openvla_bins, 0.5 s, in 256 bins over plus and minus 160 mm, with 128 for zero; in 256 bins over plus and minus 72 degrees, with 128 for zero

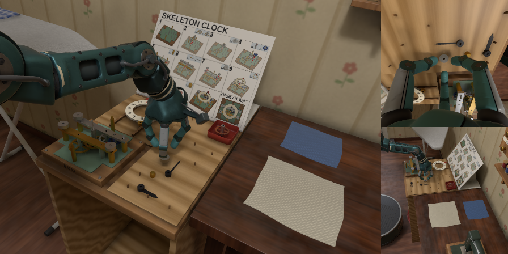R -64 46 697, -9 81 58, -87 22 -45, 33, tips 0 -25 153, 21 12 152, -21 12 153. Base. Camera 1263, 9 -81 -58

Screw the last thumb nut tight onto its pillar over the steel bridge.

127 147 142 128 128 128 57 128 128 128 128 128 128 128 128 128 128 128 128
